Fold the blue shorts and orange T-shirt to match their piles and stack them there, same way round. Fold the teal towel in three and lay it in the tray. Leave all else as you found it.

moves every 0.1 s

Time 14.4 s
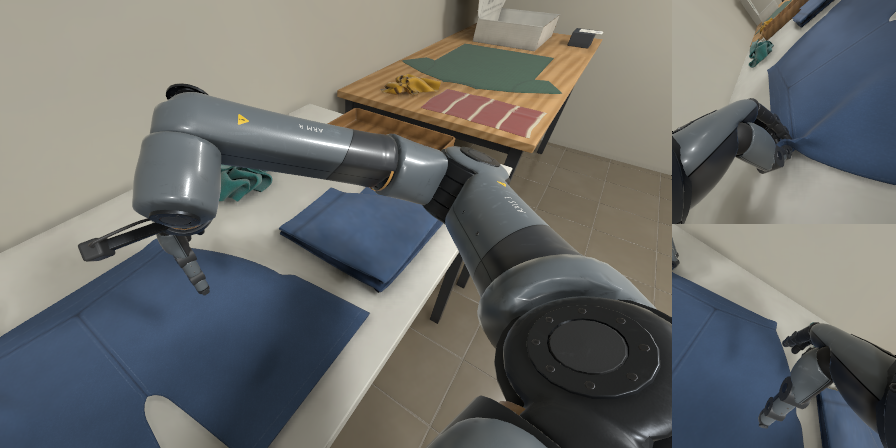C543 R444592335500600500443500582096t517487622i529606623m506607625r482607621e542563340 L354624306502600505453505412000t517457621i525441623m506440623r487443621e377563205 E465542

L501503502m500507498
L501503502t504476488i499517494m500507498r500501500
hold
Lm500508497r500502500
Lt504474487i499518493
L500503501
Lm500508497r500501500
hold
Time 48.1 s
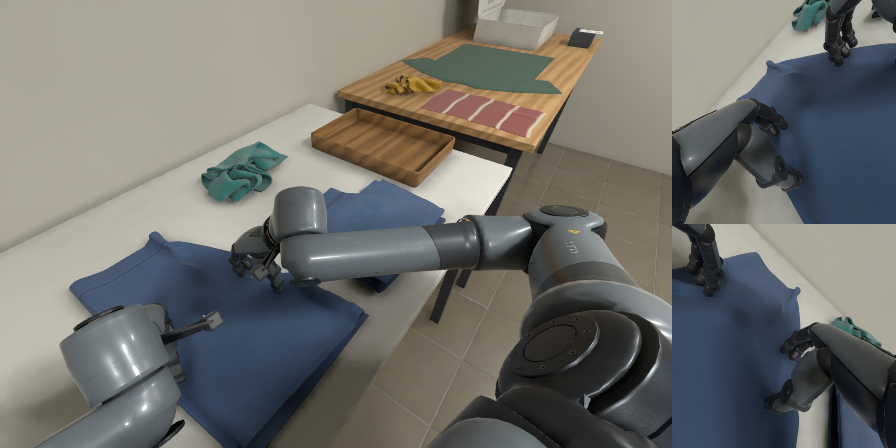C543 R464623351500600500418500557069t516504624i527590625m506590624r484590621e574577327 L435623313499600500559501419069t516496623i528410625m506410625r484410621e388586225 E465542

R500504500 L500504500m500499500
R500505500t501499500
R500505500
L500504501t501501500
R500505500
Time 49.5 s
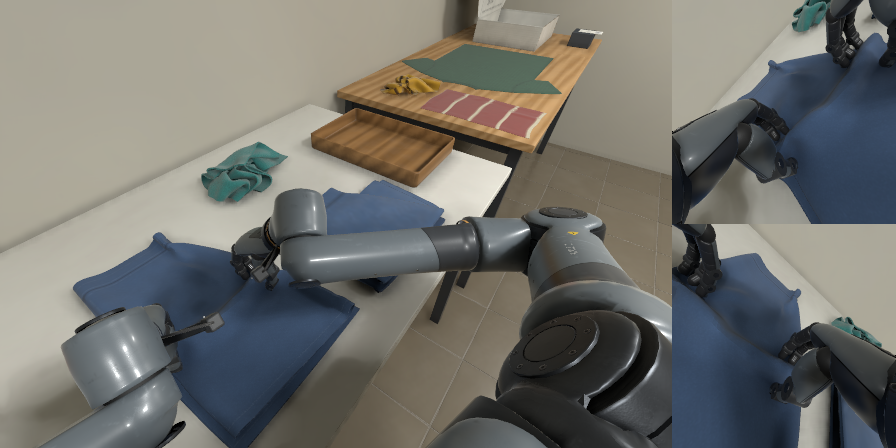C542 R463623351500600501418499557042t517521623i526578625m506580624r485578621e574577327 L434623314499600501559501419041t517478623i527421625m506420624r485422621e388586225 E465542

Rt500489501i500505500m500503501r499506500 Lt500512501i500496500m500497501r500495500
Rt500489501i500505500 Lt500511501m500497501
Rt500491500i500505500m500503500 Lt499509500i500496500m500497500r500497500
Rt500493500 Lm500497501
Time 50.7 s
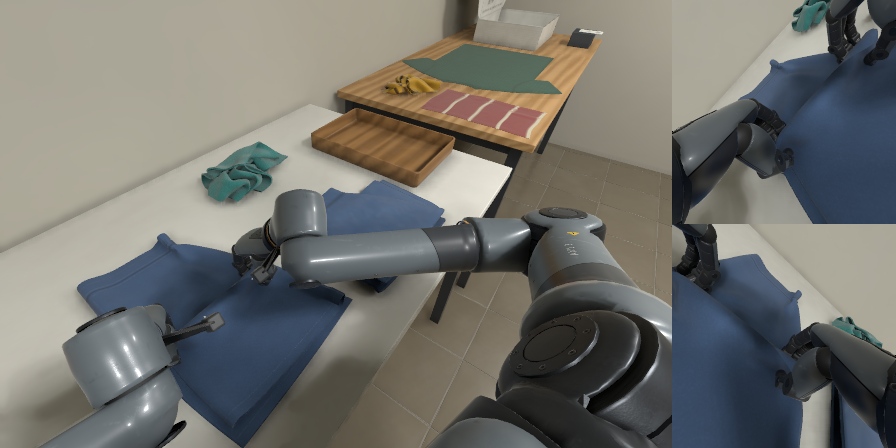C542 R463624351499600500418499557012t519541618i525567623m506572623r485574621e574578327 L435623314499600501559501419018t519463620i526430623m506427623r485426621e388586225 E465542

Rt499491503i500501501m500500501r500498500 Lt499508502i500500501m500500501r500502500
Rt498482504i501507501m500504501r500504500 Lt499514503i500495501m500496501r500496500
Rt498479504i501510501m500506501r499506500 Lt499517503i501493501m500495501r499494500
Rt499482503i501510502 Lt499514502i501493501m500495501
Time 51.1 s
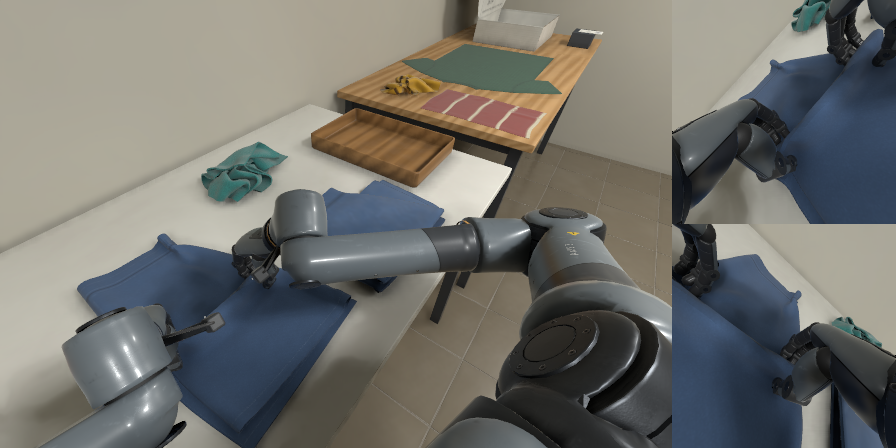C542 R463623351499600501418499557030t517526622i526571623m506574624r485575621e574578327 L435623314499600501559501419033t518476623i526428624m506426624r485425621e388586225 E465542

Rt499486501i501509501m500505501 Lt499511501i501493500m500496501
Rt500489501m500503501 Lt499508500m500497501
Ri500505500m500502501 Li500495500
Rt500501501i500499501m500498501r500498500 Lt500499500i500498501r500502500
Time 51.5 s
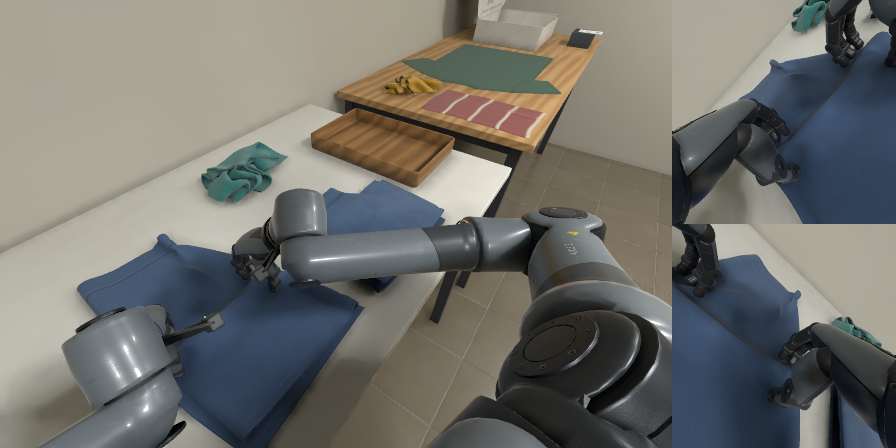C542 R463623351500600501418499557047t517514624i526577624m506578624r485577621e574577327 L435623314499600501559501419046t517486624i526423624m506423624r485423621e388586225 E465542

Rt501511499i500496500m500499500r500495500 L499505501t501487499i500505500m500502500r500505500
Rt502523496i499489499m500495499 Lt502475495i499512498m500505499
Rt503534491i499483496m500491498 Lt503466490i499518496m500508498
Rt503530491i499483496m500490498r500497500 L499504500t502472491i499517496m500509498r500504500
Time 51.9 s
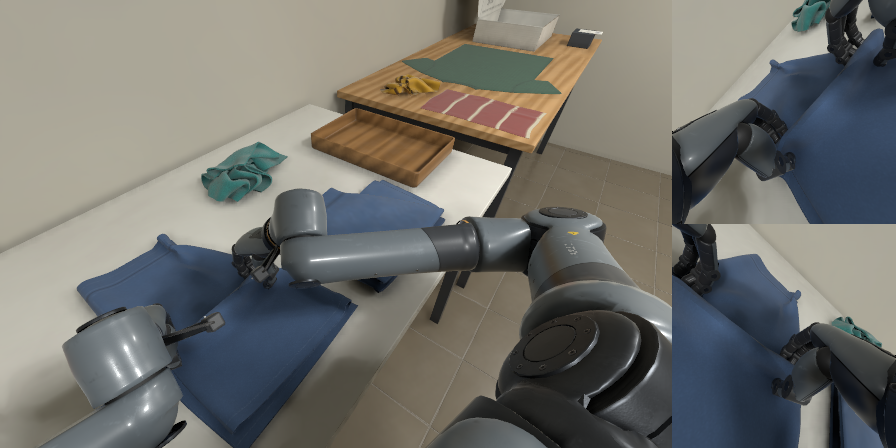C542 R463623351500600501418499557028t518528622i526571624m506574624r485572621e574577327 L435623314499600501559501419025t518469621i526429624m506427623r485428621e388586225 E465542

Rt501515495m500493499r500495500 Lt501488497i499511498m500506500r500505500
R501504500t500505499i499493499r501494500 Lt500500502i500505500r501506500
Rt500497501i500497500m500498500r500497500 L500504499t500504502i500503500m500503501r500506500
Rt499489504i500501501m500500501r500500499 Lt499504502i500503500
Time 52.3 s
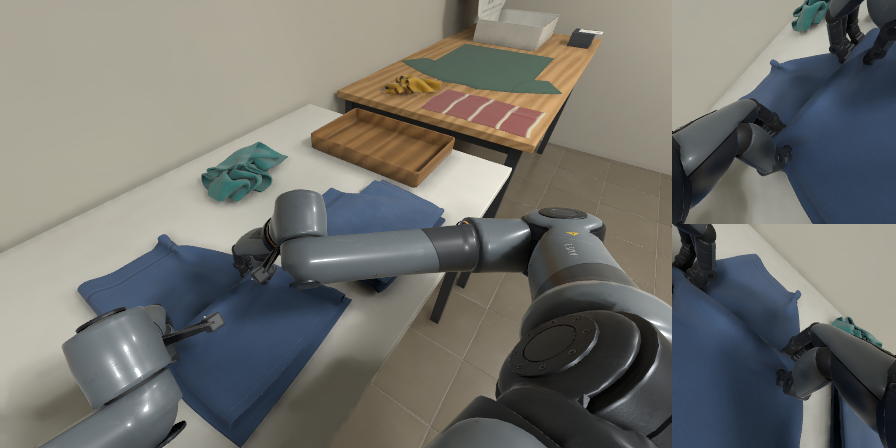C542 R463624351499600501418499557008t518541619i525564623m506567623r486567621e574578327 L435623314499600501559501419008t519459619i525436623m506433623r486434621e388586225 E465542

R501505500t499484505i500504502m500501502r500502499 Lt499507503i500500501m500501501r500501500
Rt499489504i500502502m500499502r500499500 Lt498512504i500498502r500499499
R501506500t499499501i500502501m500501501r500496500 L499505500t499512503i500497501m500500501r500498499
Rt500511497i500496499m500498499r500495500 Lt499506502i500500501m500502501r500501500
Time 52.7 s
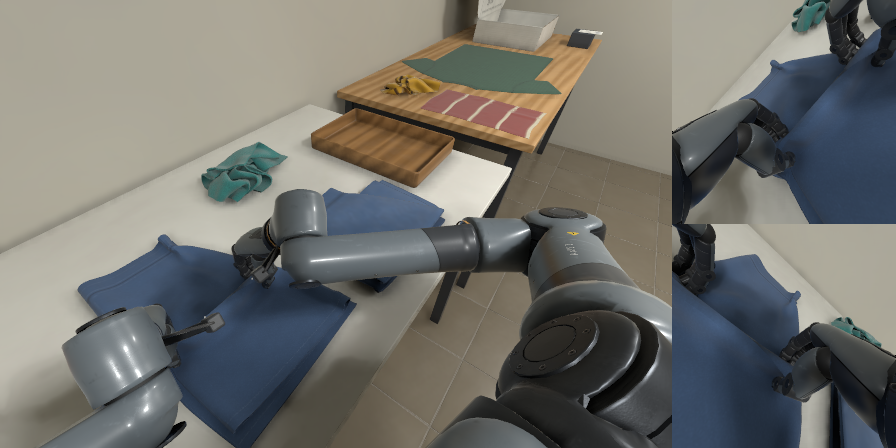C542 R463623351499600501418499557018t517531623i525565624m506568625r486566621e574578327 L435623314499600501559501419018t517469623i525436624m506433624r486434621e388586225 E465542

R501506501t501519494i499491497m500495498r500496500 Lt500496499i500502500m500501500r500505500
Rt502519493i499490497m500494498 L499505500t501487496i500506498m500502499
Rt502513495m500496499 Lt502481494i499509497m500504498
Rt502517493i499489496m500495498r500498500 Lt502480493i499511496m500505498r500502500
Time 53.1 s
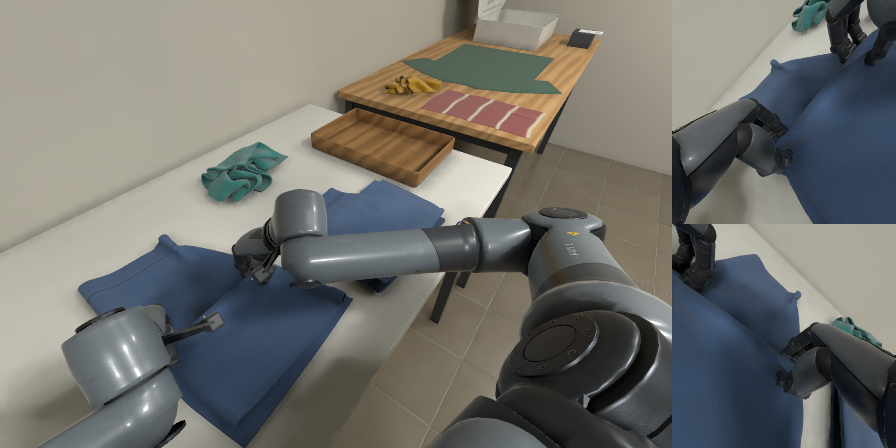C542 R463623351499600501418499557006t517541620i525562623m506565623r486563621e574578327 L435623314499600501559501419008t517461621i525439624m506435623r486439621e388586225 E465542

R501505500t503522490i499485495m500493498 Lt503476489i499515494m500507498
Rt503523489m500492498 Lt503477489i499515494m500507498
Ri499484495r500498500 Lt504477489i499516495m500508498r500501500
Rt504523488i499483494m500492497
Rm500491497r500497499 Lt504476488i499517494m500508497r500502500
Rt504524488 Lt504475488i499518493m500509497r500503500
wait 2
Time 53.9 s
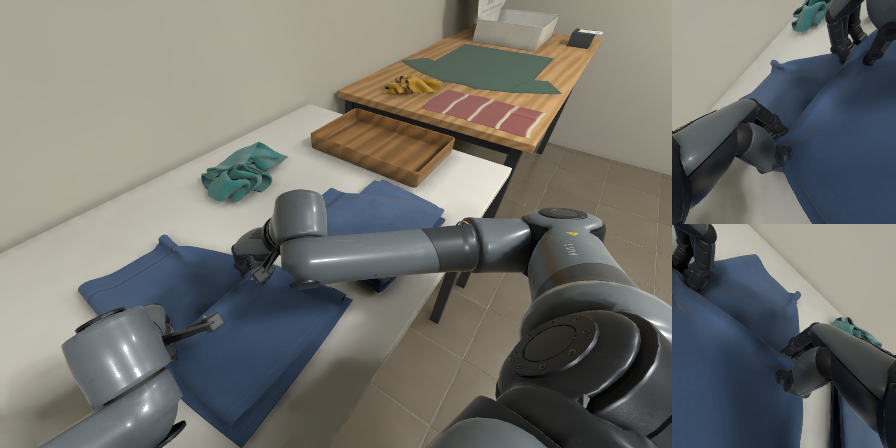C542 R463623351499600501418499557004t518542620i525562624m506564624r486561621e574578327 L435623314499600501559501419003t517458621i525440624m506437624r486442621e388586225 E465542

Ri499482493m500491497r500498500 Lt504475487m500510497
hold
Lr500501500
Lt504474487
Rr500498499
Li498519493
Lr500502500
hold
Lt504473486m500510496
R501503501 L499502500
R501496501 L499496500
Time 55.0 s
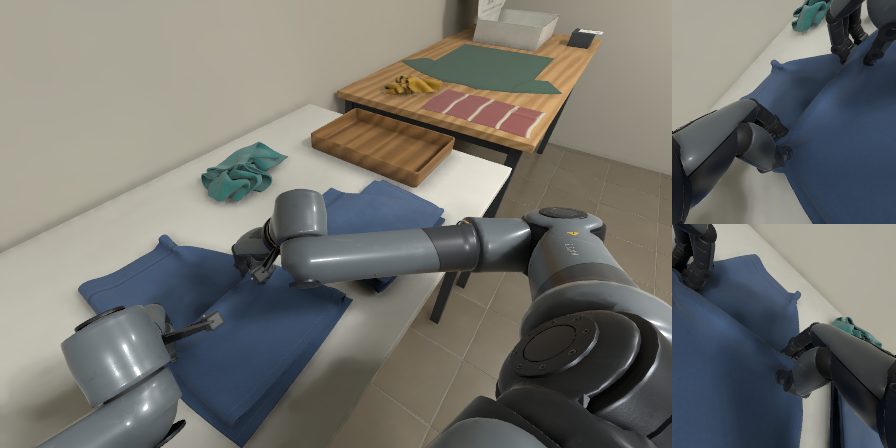C542 R463623351500600500418499557004t518542620i525562624m506564624r486560621e574577327 L435623314499600501559501419003t517459621i525441624m506438624r487443622e388586225 E465542

R500490501 L499490500
R500484501r500498500 L499484499m500510496
R501481501 L499481499i498519492
R501480501 L499481500r500502499
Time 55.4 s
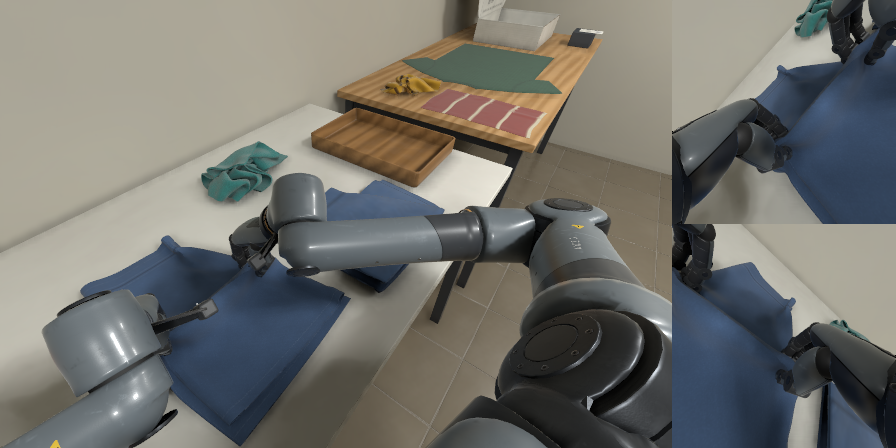C543 R463616351500600500418500557004t518543620i525563624m506563624r486560621e574575328 L434616314500600500559500419003t517458621i525441624m506438624r487443622e388585226 E465542

R500479501 L499480500m500510496
R500479501 L500480500
R500480501 L499481500
R500480502 L499481500e497491505
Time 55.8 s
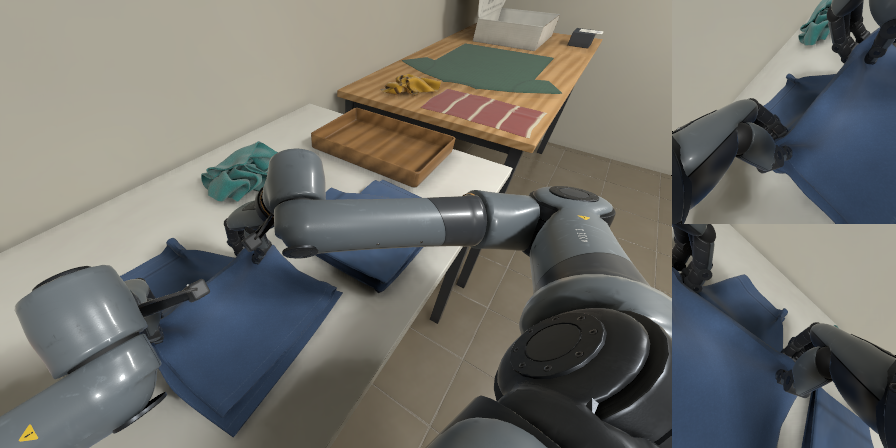C543 R463608351500600500418500557004t518543620i525563624m506563624r486560621e574571329 L434608314500600500559500419002t517458621i525441624m506438624r487444621e387582228 E465542

R500482502 L499482499
R500483501 L499484499
R500487501 L499488500
R501493501t503524488 L500494499
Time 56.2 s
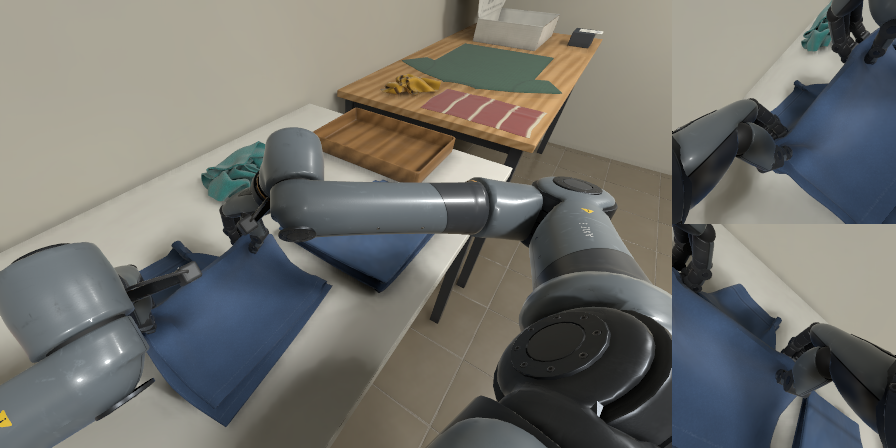C543 R463601351500600500418500557004t518543620i525563624m506563624r486560621e573568331 L434601314500600500559500419002t517458621i525441624m506438624r487444621e387579230 E465542

hold
Rm500491497
hold
hold
Ri498481493
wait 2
R500493501501501501500r500498499 L499494500500500501500
R500484501 L499485500501501501500
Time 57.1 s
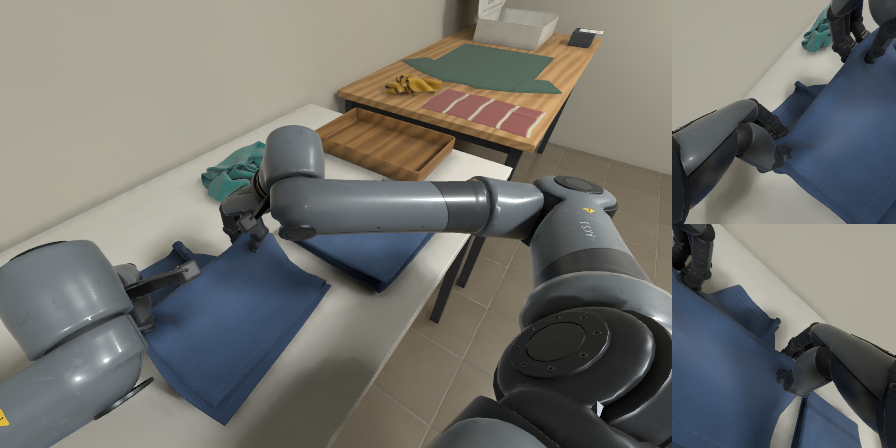C543 R463600351499600500418499557004t518543621i525563624m506563624r486560621e573568331 L434600314499600500559501419002t517458621i525441624m506438624r487444621e387579231 E465542

R501478501501501502500 L500479500501501502500
R500476501502501502500 L499478500501501502500
R499476502502501502500 L499477501501501502500
R499475503502501502500 L499475502502501502500
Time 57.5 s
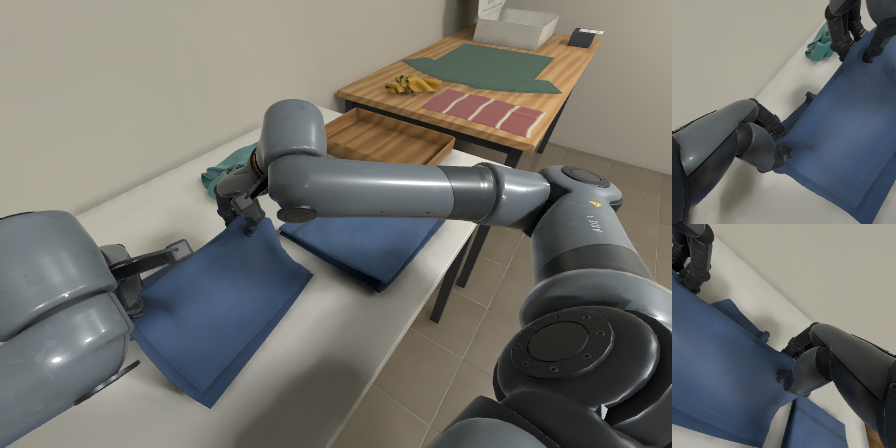C543 R463590351497600502419496558004t518543621i525563624m506563624r486559621e573564332 L434590314497600502558504418002t517458621i525441624m506438624r487444621e386575234 E465542

R498474503502502502500e499488503 L498474502502501503500
R498473503502502503500 L498474502502501503500e496480506
R498472503502501503500 L498474503502501503500e494472505
R497473503502501502500 L497474503502501503500e494470503
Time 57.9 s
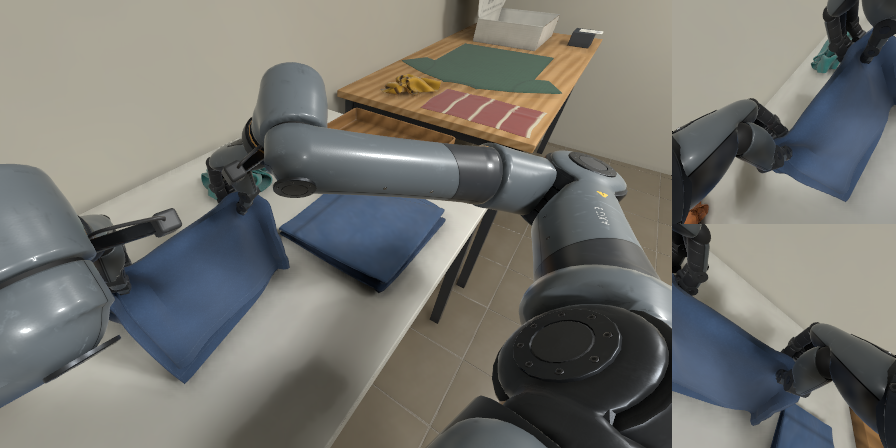C543 R462581352493600505420492560004t518543621i525563624m506563624r486559621e572560333 L433580315493600505557508418002t517458621i525441624m506438624r487444621e385567236 E465542

R496474505503501503500 L497475504502501503500e495469502
R495475506503500504500 L496475506503500504500e496468502
R495475508504499505500 L496475507504499504500e497469501
R494476509504499505500 L495476508504499504500e499474502
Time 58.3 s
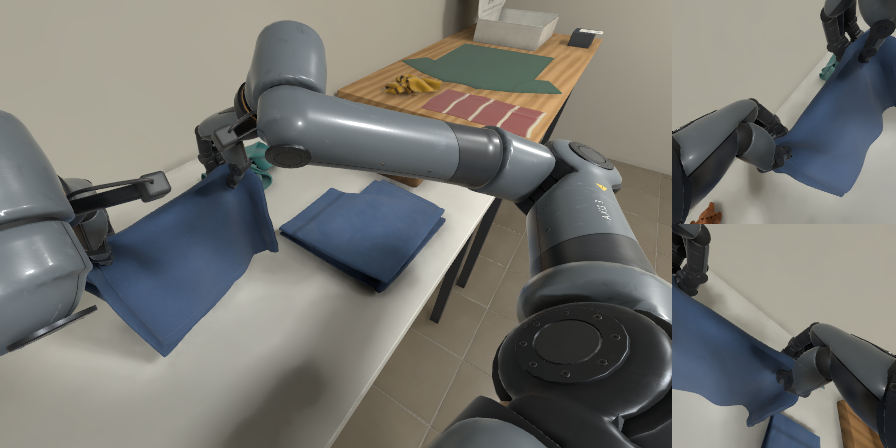C543 R459568355487599510421484559003t517543621i525563624m506563624r486559621e570558334 L431568318487599510556515418002t517458621i525441624m506438624r487444621e383553237 E465542

R493477511504499505500 L495478509504499504500e500479502
R492479512504499504500 L494479510504499504500e501477501
R491480513504499504500 L493480511504499504500e502478501
R492482513503499504500 L493481511503499504500
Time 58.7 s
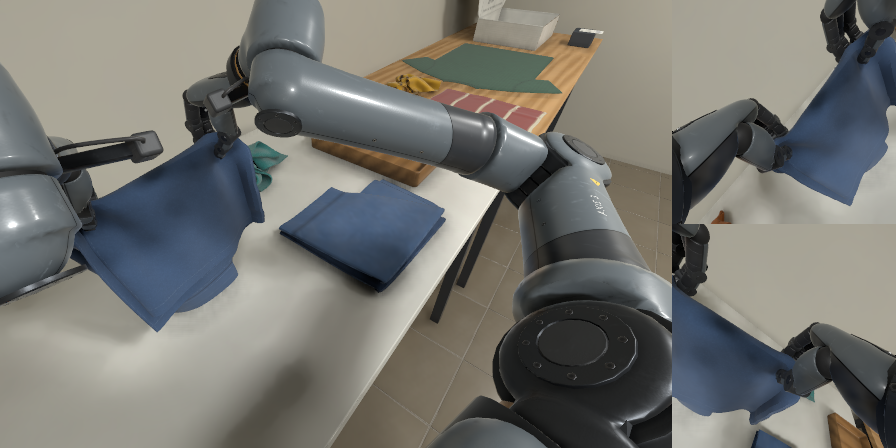C543 R456558361481597515421475557003t517543621i525563624m506563624r486559621e567556336 L428559323481597515556523420002t517458621i525441624m506438624r487444621e384543238 E465542

R492483513503499504500 L494482511503499504500
R492484512503499504500 L494484510503500504500
R495489508502500503500 L496490507502500503500
R498496503 L498496502
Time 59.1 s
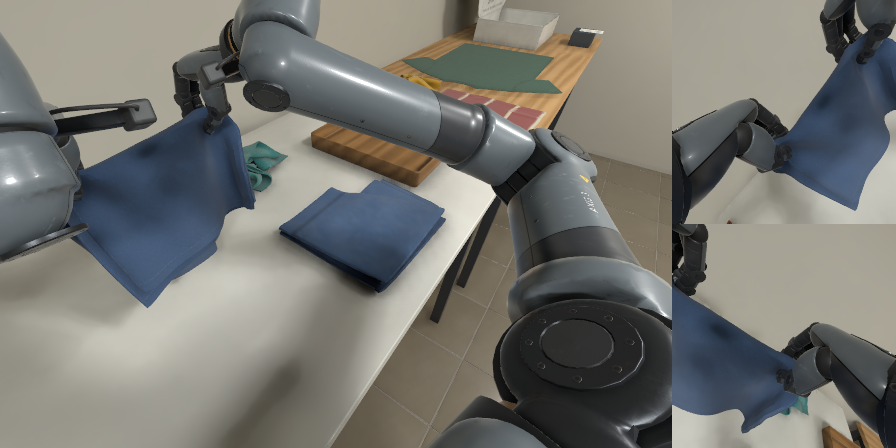C543 R452552366476595519422470555003t517543620i525563624m506563624r486559621e564556337 L425552328476595518555529422002t517458621i525441624m506438624r487444621e385540240 E465542

Rm500490496
hold
hold
B500500499
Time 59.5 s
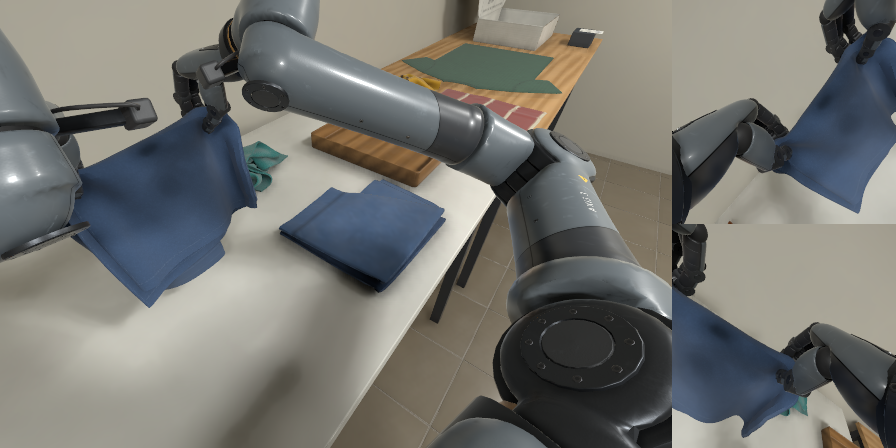C543 R452552366476595519422469555003t517543620i525563624m506563624r486559621e563556337 L425552328475595518555529422002t517458621i525441624m506438624r487444621e385540240 E465542

B500500491
B500500476
R502499501 L502499500 B500500458
B500500444
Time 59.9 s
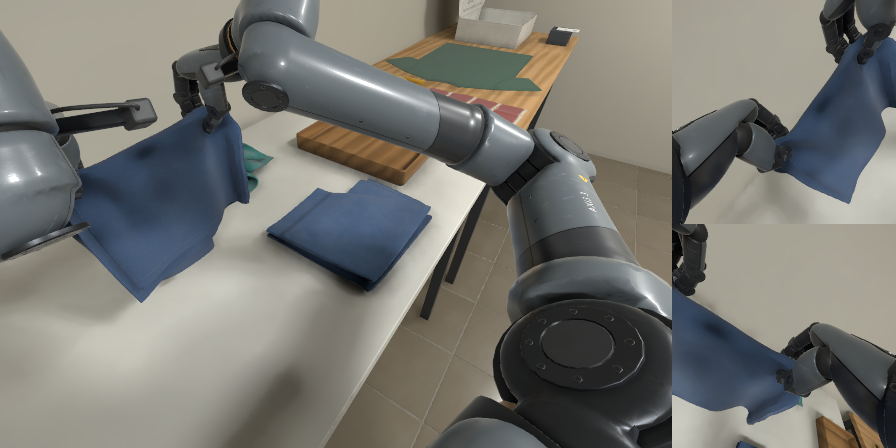C542 R452552366476595519422469555003t517543620i525563624m506563624r486559621e564556337 L426552328476595519555529422002t517458621i525441624m506438624r487444621e386540240 E465542

R504499501t504524488 L503499501 B500500436
R503499500 B500500433
L500499499 B500500433
Rr500498500 B500500438
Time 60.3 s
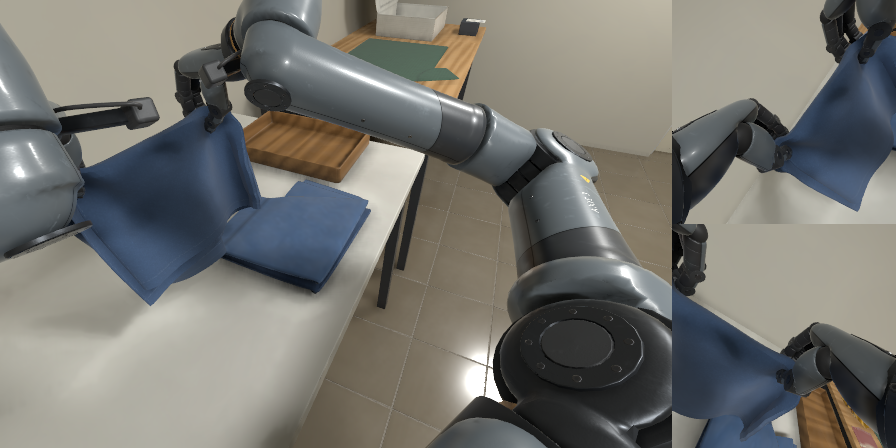C543 R453552366476595519422469555003t517543621i525563625m506563624r486559621e567556335 L426552328475595518555529422002t517458621i525441624m506438624r487444621e386540243 E465542

B500500447
Ri498480493 B500500460
R499500499 B500500476
R498499499i498480492 L498500498
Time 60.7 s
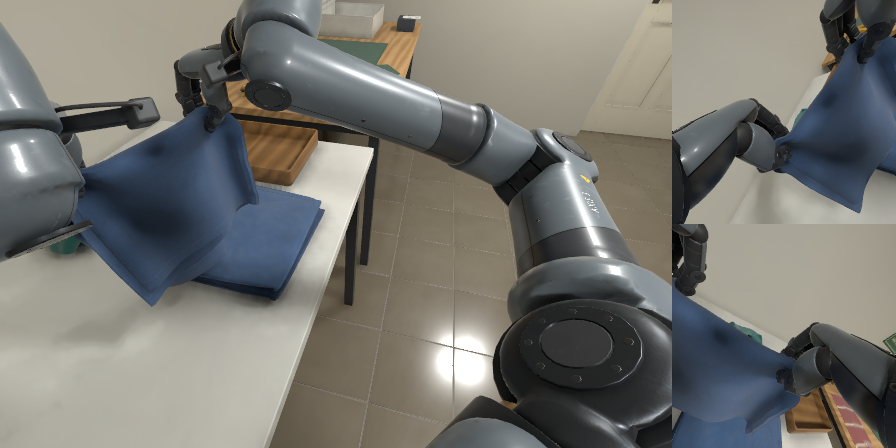C543 R452552366475595519422469555003t517543621i525563625m506563624r486559621e563556336 L426552328475595518555529422002t517458621i525441624m506438624r487444621e385540240 E465542

R497499498t504525487i498480492 L497500497
hold
hold
hold
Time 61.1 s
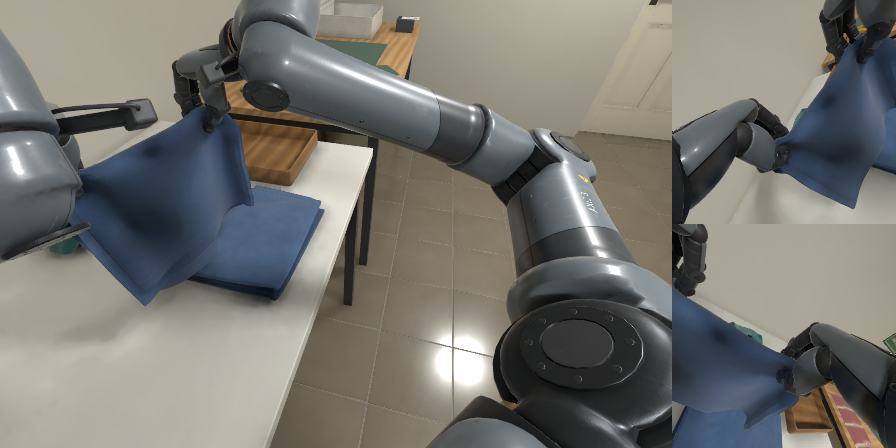C543 R452552366476595519422469555003t517543621i525563625m506563624r486559621e564556337 L425552328476595518555529422002t517458621i525441624m506438624r487444621e385540240 E465542

hold
hold
hold
hold
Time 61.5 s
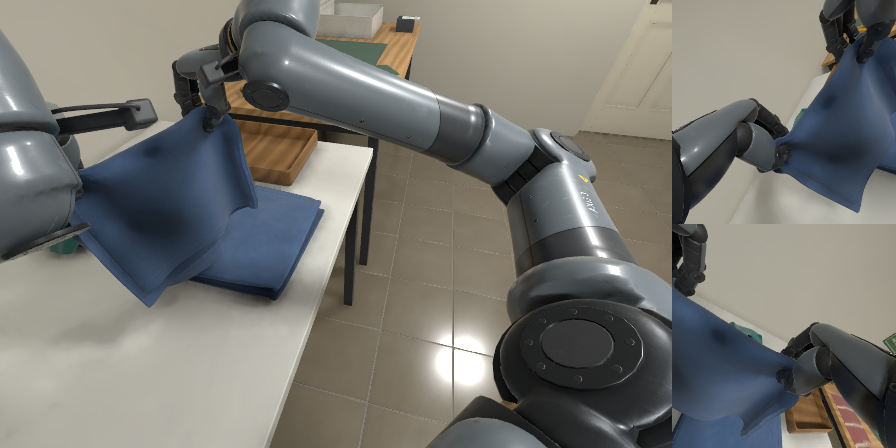C543 R452552366476595519422469555003t517543621i525563625m506563624r486559621e563556337 L425552328475595518555529422002t517458621i525441624m506438624r487444621e385540240 E465542

hold
hold
hold
hold
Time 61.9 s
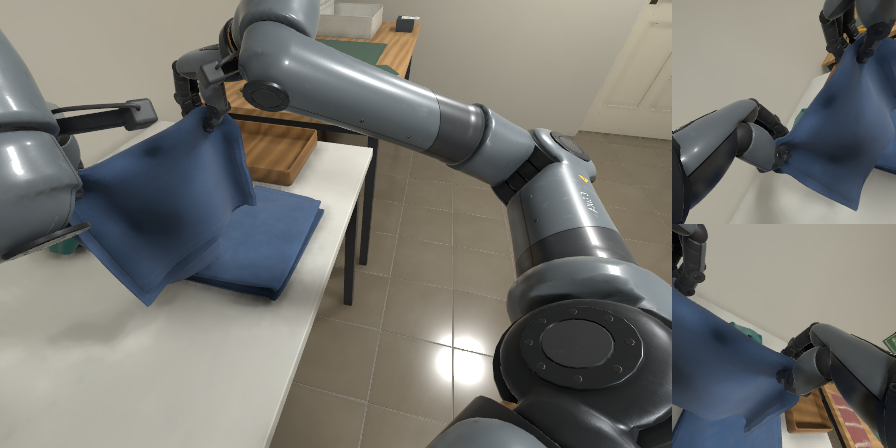C543 R452552366476595519422469555003t517543621i525563625m506563624r486559621e563556337 L425552328475595518555529422002t517458621i525441624m506438624r487444621e385540240 E465542

hold
hold
hold
hold
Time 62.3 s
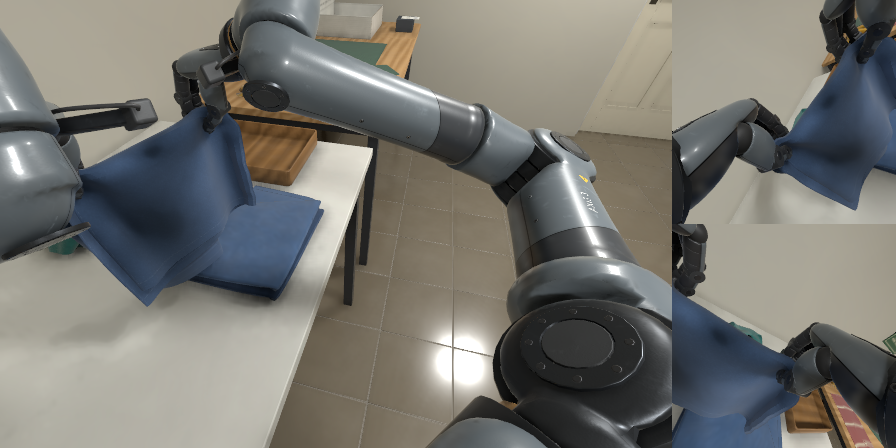C543 R452552366476595519422469555003t517543621i525563625m506563624r486559621e563556337 L425552328475595518555529422002t517458621i525441624m506438624r487444621e385540240 E465542

hold
hold
R500500499
hold
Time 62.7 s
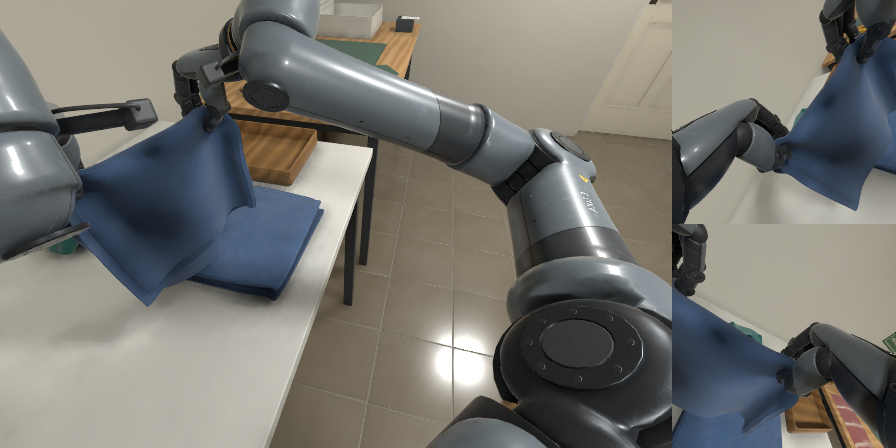C543 R452552366476595519422469555003t517543621i525563625m506563624r486559621e563556337 L425552328475595518555529422002t517458621i525441624m506438624r487444621e385540240 E465542

hold
R500499500
hold
hold
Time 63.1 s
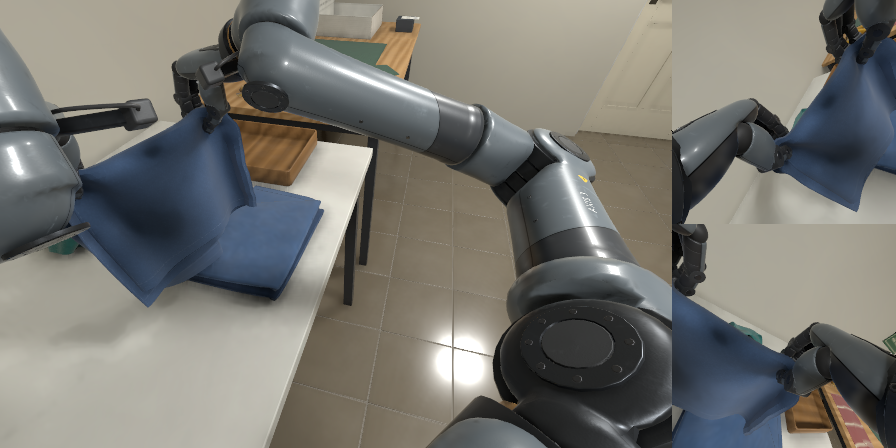C543 R452552366476595519422469555003t517543621i525563625m506563624r486559621e563556337 L425552328475595518555529422002t517458621i525441624m506438624r487444621e385540240 E465542

hold
hold
hold
hold
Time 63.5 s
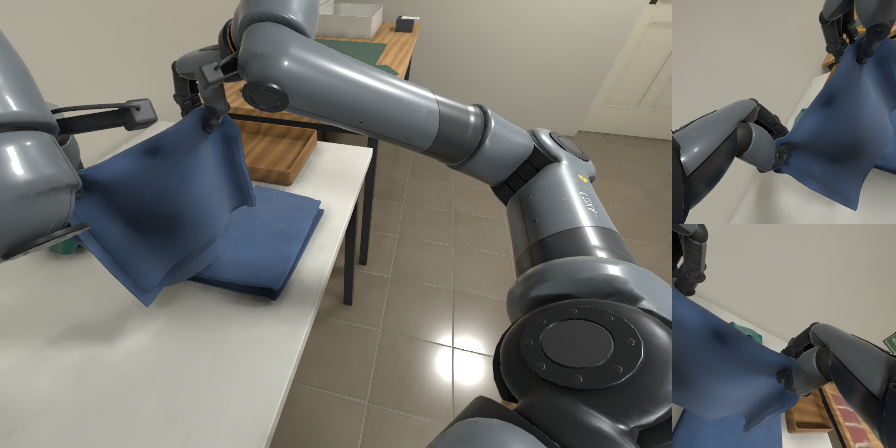C543 R452552366476595519422469555003t517543621i525563625m506563624r486559621e563556337 L425552328475595518555529422002t517458621i525441624m506438624r487444621e385540240 E465542

hold
hold
hold
hold
hold
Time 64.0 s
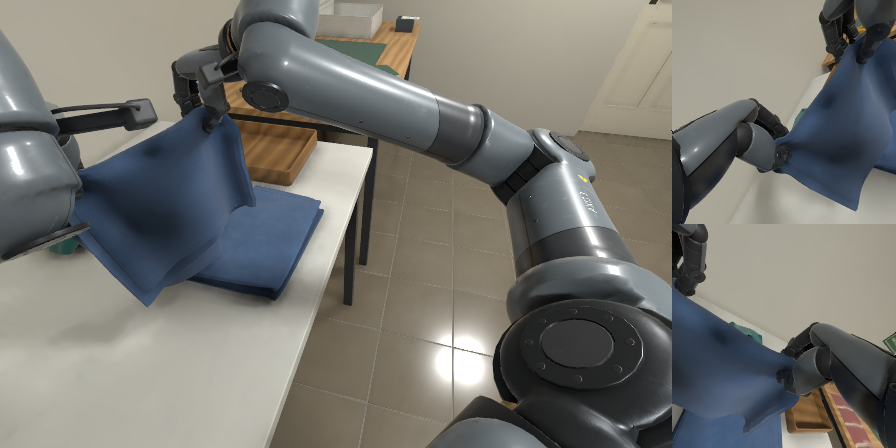C543 R452552366476595519422469555003t517543621i525563625m506563624r486559621e563556337 L425552328475595518555529422002t517458621i525441624m506438624r487444621e385540240 E465542

hold
R496499505500499501500 L497499504500499501500
R492499511500498501500 L494499509
R490500514500498502500 L493500512500498501500
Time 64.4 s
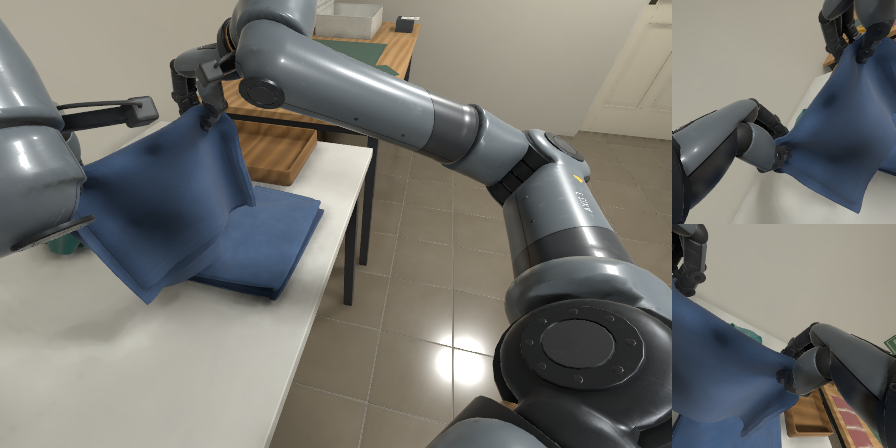C543 R451552368475595519422469554003t517543621i525563625m506563624r486559621e561556338 L424552329474595518555530422002t517458621i525441624m506438624r487444621e385540241 E465542

R489500515499498502500 L492500512500498502500
R490499514499498502500 L493499512500498502500
R490499514500498502500 L493499512500498502500
R489499514500498502500 L493499512500498502500
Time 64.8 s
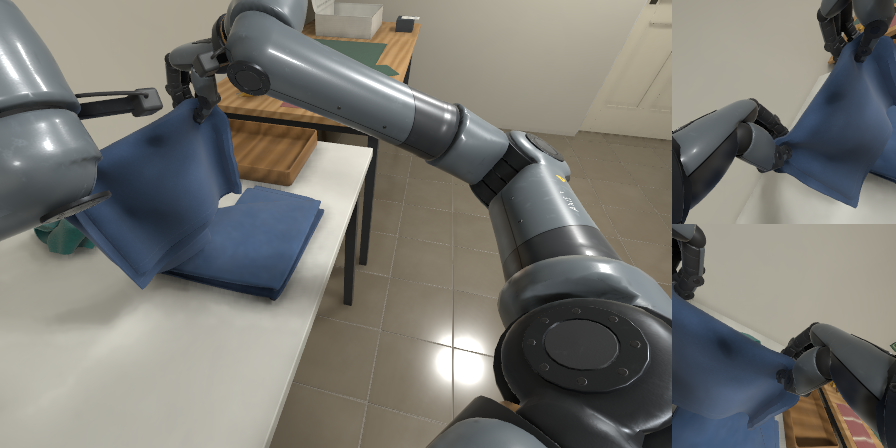C543 R445552375471594517421467552003t517543621i525563625m506563624r486559621e557557339 L421552335471594517557531424002t517458621i525441624m506438624r487444621e387540244 E465542

R489499515500498502500 L492499512500498502500
R489499515500498502500 L492499513500498502500
R489499515500498502500 L493499513500498502500
R489500516500498502500 L493499513500498502500
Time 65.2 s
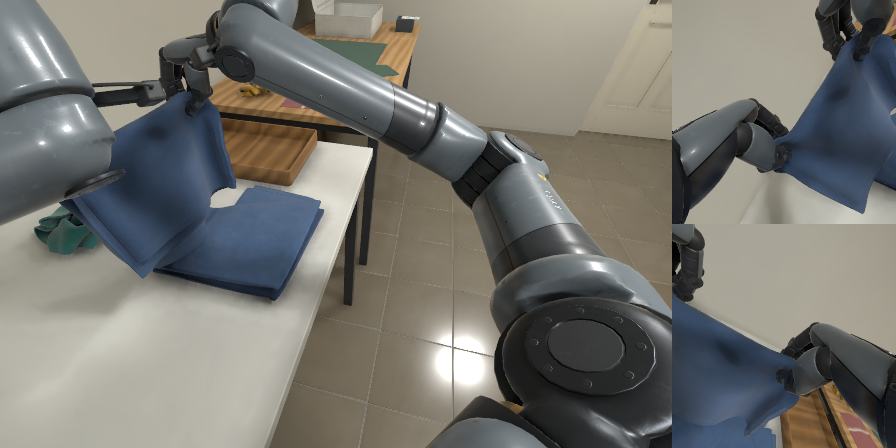C543 R441552381469594515420465549003t517543621i525563625m506563624r486559621e551558340 L418552340468594515559532426002t517458621i525441624m506438624r487444621e389539247 E465542

R488499516500498502500 L493500514500498502500
R488499516500498503500 L492500515500498502500e506495507
R488499517500498503500 L492500515500498502500
R488499517500498502500 L492499514500498502500
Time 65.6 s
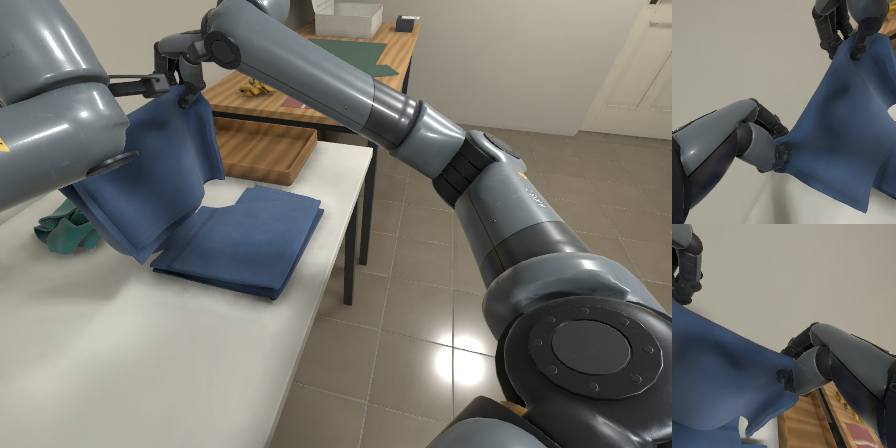C543 R435552388465593514420463547003t517543621i525563625m506563625r486559621e545558341 L414552347465593514560533428002t517458621i525441624m506438624r487444621e392537251 E465542

R488499517500497502500 L493499514500498502500
R488499517500497503500 L493499515500498502500
R488499518500498503500 L492499516500497502500
R487499519501498503500 L492501517500497503500
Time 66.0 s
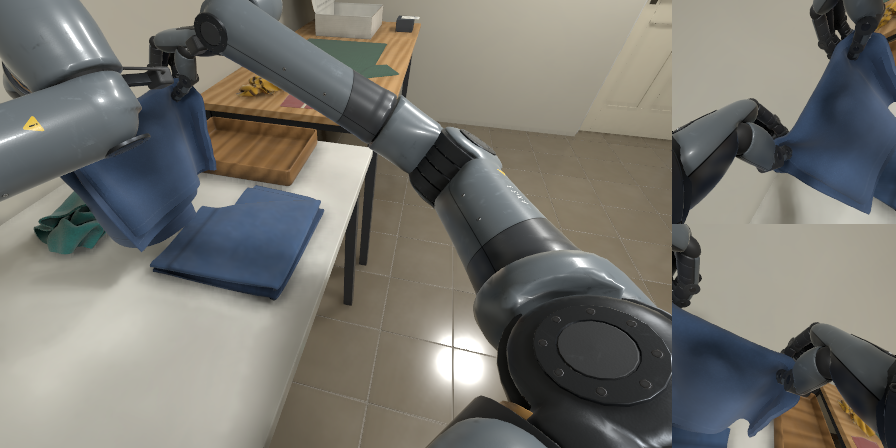C543 R429552397461591511419460543003t517543621i525563625m506563625r486559621e537557341 L410552355462592512562535430002t517458621i525441624m506438624r487444621e396537255 E465542

R486501520501498502500 L492501518501498503500
R485502522502498502500 L491501519502499502500
R484502524502498503500 L491503520503498502500
R483502524502498503500 L491504520503498503500e512500512
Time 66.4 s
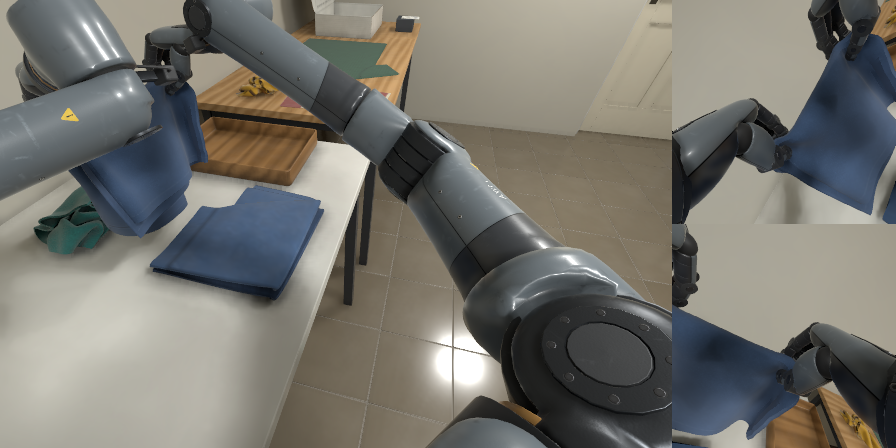C543 R422553407458590512419457540003t517543621i525563625m506563625r486559621e526554340 L406553363458590512563539433002t516458621i525441624m506438624r487444621e401538260 E465542

R484503523503498503500 L491505520502498503500e511499509
R487505521503498503500 L493506519502498503500
R490506517502499503500 L495506516502498503500
R494506512502499503500 L497507510502498502500
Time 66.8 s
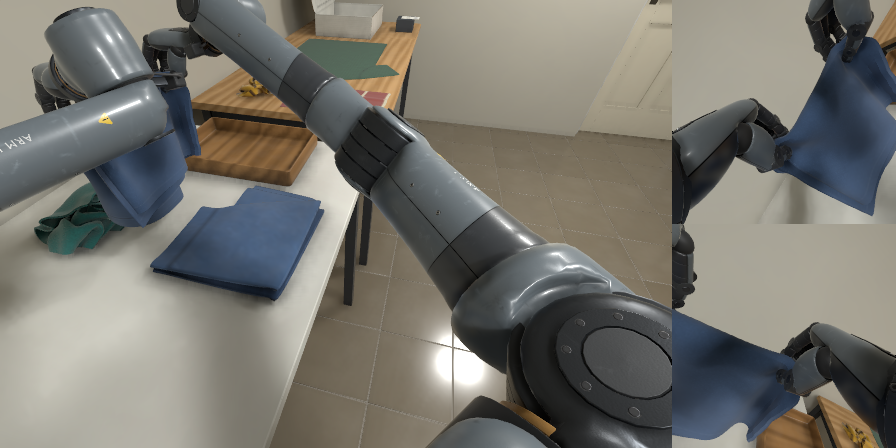C543 R416556416454588513420452536003t517543621i525563625m506563625r486559621e512548336 L403556372454588513564543436002t516458621i525441624m506438624r487444621e407538265 E465542

R497507506502499502500 L499508505502499502500
R502510502502499502500 L503511500502499502500m500510496
R507515499 L507515498
R513520497500500501500 L512519497501500502500
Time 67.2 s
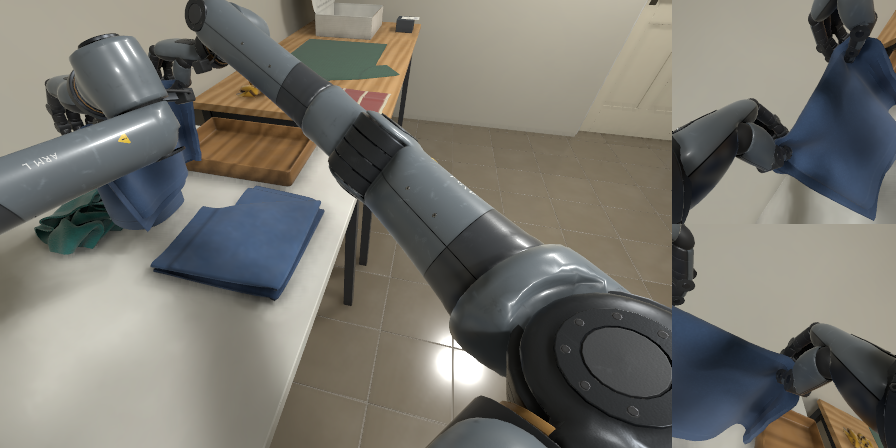C543 R416560418452586514420450533003t517543621i525563625m506563625r486559621e513551337 L403560373452586514564546438002t516458621i525441625m506438624r487444621e408541266 E465542

R516522496500501502500 L516522495t505473486
R518523495e533525506 L518522494500500501500
R519521494 L518522494500500501500e501507501
R519519493500499501500 L519519494500500501500
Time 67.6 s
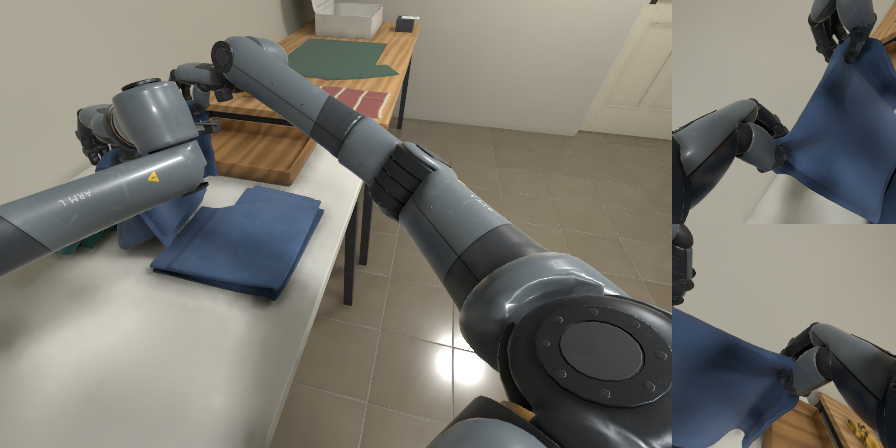C543 R422569416450586515421448534003t517543621i525563625m506563625r486559621e527562339 L410569371450585515563547438002t516458621i525440625m506438624r487444621e408545266 E465542

R519515494500499502500 L519516494500500501500
R519512494500500502500 L520513493500500502500
R521510494500500502500 L520510493
R522509493501500502500 L522508493500500502500
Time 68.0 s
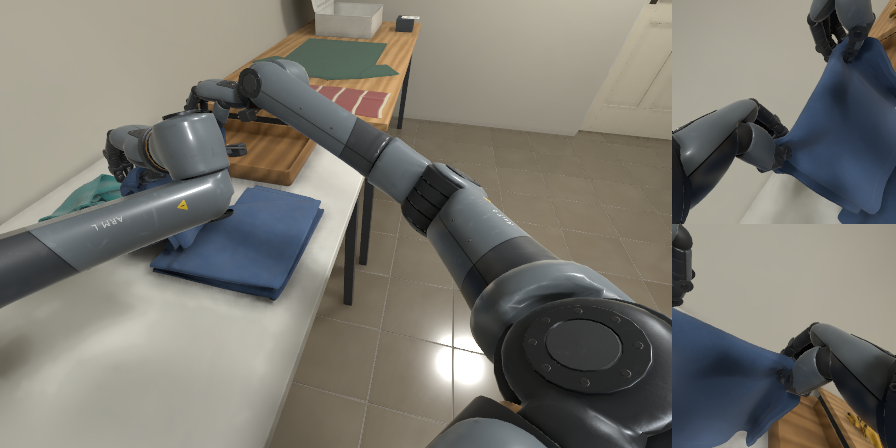C543 R432576413448584515423446533003t517543621i525563625m506563625r486559621e538569339 L419577368448584515562549438002t516458621i525440625m506438624r487444621e410548268 E465542

R523508493 L522508493
R523509494500500502500 L522509494500500502500
R522510494 L522510494
R521510495500499501500 L521510494500500501500
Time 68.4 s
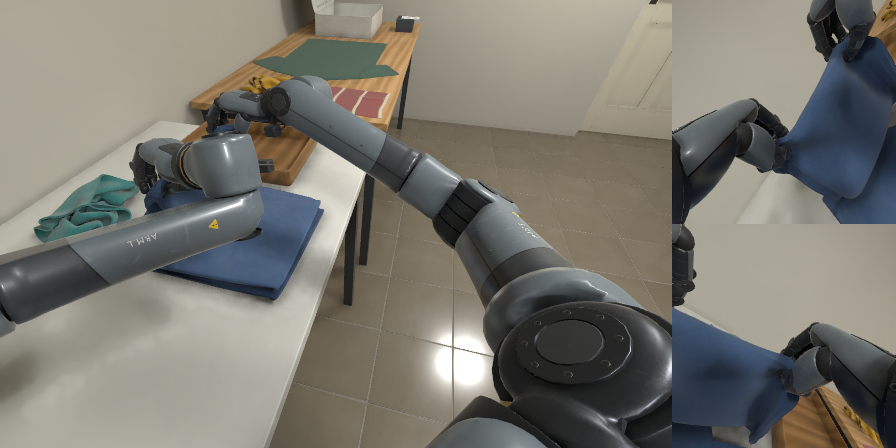C543 R441580411446583516424444533003t517543621i525563625m506563625r486559621e550574336 L428580366446583516560551438002t516458621i525440625m506438624r487444621e413551270 E465542

R518509495500499501500 L518509494e508502505
R510505496500500501500 L510505496500500501500
R503501498 L503501498
hold
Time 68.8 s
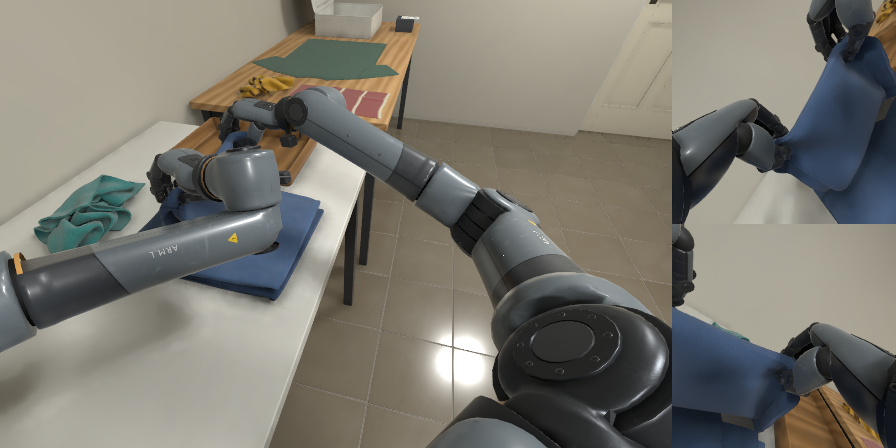C543 R447583409445582516425443533003t517543621i525563625m506563625r486559621e555576335 L434584364445582516559552439002t516458621i525440625m506438624r487444621e415552271 E465542

hold
hold
hold
R501499500 L501499499
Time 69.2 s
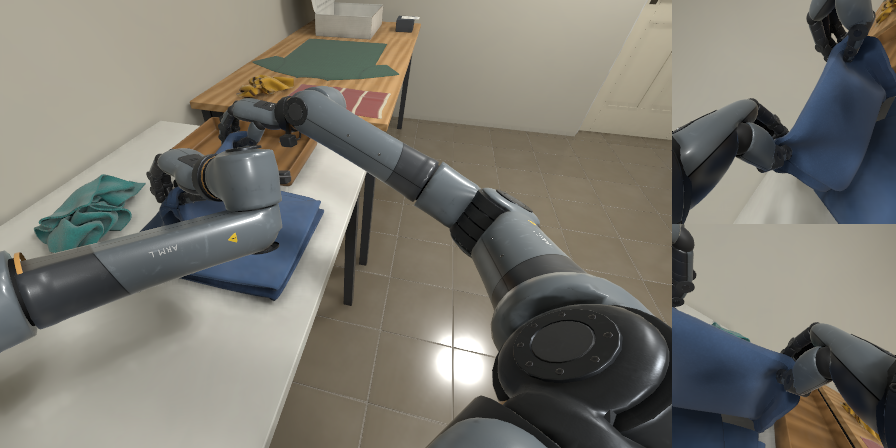C543 R447584409445582516425443533003t517543621i525563625m506563625r486559621e555576335 L434584364445582516560552439002t516458621i525440625m506438624r487444621e415552271 E465542

hold
R503501499 L502500499
R510505498500500501500 L509505497501500501500
R517509496 L517509495
R519511496500500501500 L520511494500499501500
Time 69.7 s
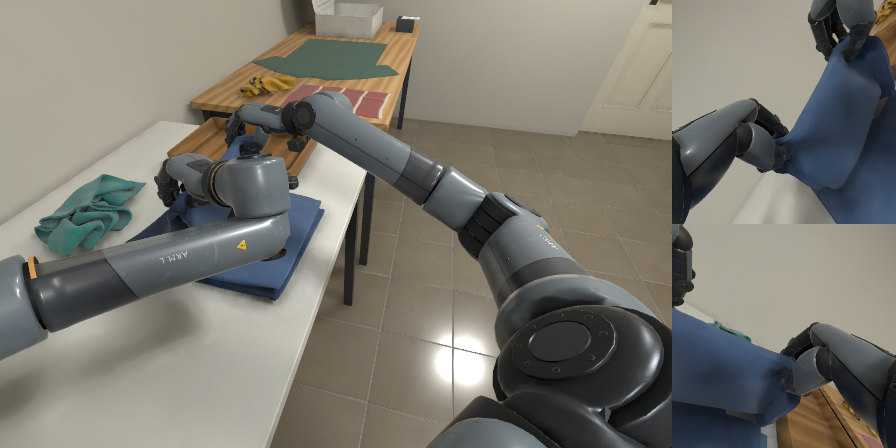C543 R451586408444582516425442533003t517543621i525563625m506563625r486559621e559578333 L438586363444581517559553439002t516457621i525440625m506438624r487444621e418553272 E465542

R519512495500499502500 L518511494500499502500
R517512495 L517512495
R516513496501500501500 L516513495500500501500
R515513496 L515513495500500501500
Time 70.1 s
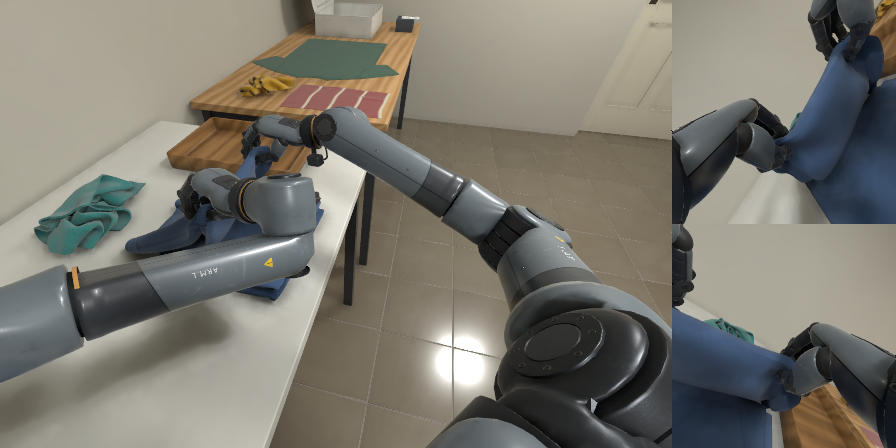C543 R457591406443580516426441532003t517543621i525563625m506563625r486559621e566581329 L444591361443580516559554440002t516457621i525440625m506438624r487444621e422557274 E465542

R515514495500500501500 L515513494500500502500
R515513495500500502500 L515514495
R515513496 L515514495501500501500
R515512496 L514512495e509504502
